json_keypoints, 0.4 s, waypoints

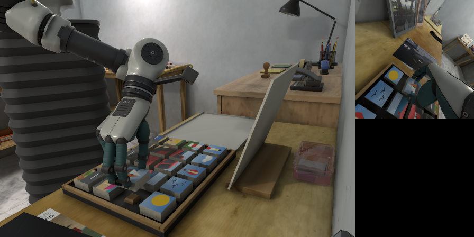R 155 -638 64, 1 0 -100, -72 -70 -1, 40, tips 15 20 124, 24 75 125, 7 75 125, -10 43 56, -22 41 51. Base. Camera 120 -1061 292, 28 91 -29, 95 -31 -5
{"arm": {"points": [153.9, -637.9, 184.4, 176.3, -616.6, 64.6, 133.4, -658.4, 64.1], "thumb": [15.0, 20.0, 124.1], "index": [23.9, 74.9, 125.2], "middle": [6.7, 74.9, 125.0], "ring": [-10.2, 42.5, 56.2], "little": [-21.8, 41.5, 51.0]}, "base": [0.0, 0.0, 0.000]}

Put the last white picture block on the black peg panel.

{"arm": {"points": [147.0, -647.6, 183.1, 165.0, -633.3, 63.2, 130.7, -661.9, 63.0], "thumb": [18.0, 52.0, 114.1], "index": [22.1, 57.8, 121.3], "middle": [6.0, 58.9, 120.0], "ring": [-10.3, 42.8, 56.1], "little": [-21.5, 41.5, 50.9]}, "base": [-0.1, -0.1, 0.000]}
